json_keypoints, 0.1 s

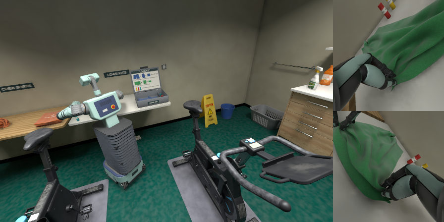R 468 -154 48, 3 -1 -100, 93 -36 3, 1, tips 10 31 105, 18 44 105, 2 44 107. L 612 11 16, 1 -2 -100, -70 71 -2, 0, tips 12 -29 105, 18 -42 105, 4 -43 105. Base. Camera -1369 655 822, 56 -69 -46, -80 -60 -8
{"right": {"points": [464.2, -152.8, 167.5, 458.0, -150.5, 47.3, 477.3, -157.9, 47.9], "thumb": [10.3, 30.9, 104.7], "index": [17.9, 43.9, 104.9], "middle": [2.4, 44.4, 106.6]}, "left": {"points": [610.7, 13.2, 135.6, 604.8, 17.9, 15.4, 618.8, 3.6, 15.8], "thumb": [11.8, -29.4, 105.4], "index": [18.1, -41.5, 105.3], "middle": [4.3, -42.6, 105.4]}, "base": [0.0, 0.0, 0.000]}

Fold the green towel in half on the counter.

{"right": {"points": [465.0, -153.1, 167.1, 459.0, -151.0, 46.8, 477.7, -158.1, 47.4], "thumb": [17.5, 66.4, 85.1], "index": [15.7, 24.2, 94.1], "middle": [4.8, 29.0, 97.6]}, "left": {"points": [611.1, 12.7, 131.9, 605.1, 17.5, 11.8, 619.1, 3.2, 12.2], "thumb": [17.8, -67.5, 84.6], "index": [14.7, -18.1, 92.2], "middle": [4.0, -30.6, 98.8]}}
